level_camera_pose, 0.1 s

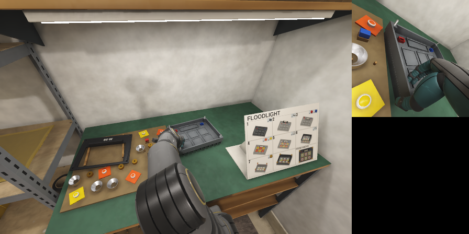R 11 569 457, 0 100 0, 48 0 88, 35, tips 13 13 104, 18 55 104, 3 66 105. Base. Camera 619, 0 62 79, 100 0 0
R503642364500600500548500588035t500500500i500500500m500500500 B500500500

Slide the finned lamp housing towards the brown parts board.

R504639366500600500548500588051t500493500i500514502m500506500
